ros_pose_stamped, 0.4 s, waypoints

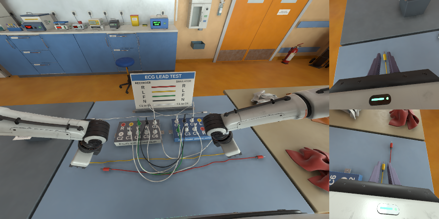R 346 -344 50, -1 -64 -77, -100 1 0, 24. L 351 350 50, 1 64 -77, 100 -1 0, 24. Base. Head -4 46. Camera 150 -6 537, 70 -5 -72, -7 -100 0
right_pose: {position: {x: 0.3465, y: -0.3442, z: 0.0500}, orientation: {x: 0.662, y: -0.668, z: 0.239, w: 0.242}}
right_gripper: {position: 0.0241}
left_pose: {position: {x: 0.3507, y: 0.3505, z: 0.0503}, orientation: {x: -0.668, y: -0.661, z: -0.243, w: 0.241}}
left_gripper: {position: 0.0245}
base: {forward: 0.0000, left: 0.0000, turn_left: 0.000}
head: {pan: -0.074, tilt: 0.798}

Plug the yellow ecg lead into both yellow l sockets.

right_pose: {position: {x: 0.3466, y: -0.3434, z: 0.0157}, orientation: {x: 0.665, y: -0.666, z: 0.240, w: 0.240}}
left_pose: {position: {x: 0.3515, y: 0.3507, z: 0.0168}, orientation: {x: -0.666, y: -0.664, z: -0.240, w: 0.241}}
base: {forward: 0.0002, left: 0.0000, turn_left: 0.000}
